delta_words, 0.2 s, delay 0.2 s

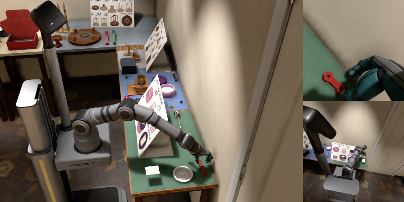R 265 1228 1058, 0 100 0, 97 0 24, 36, tips 13 15 105, 20 64 105, 6 64 105. Base. Camera 1275, 0 62 79, 100 0 0

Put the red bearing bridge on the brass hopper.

R left 1 down 26 near 4 open 1t500500500i500500500m500500500 B500500500
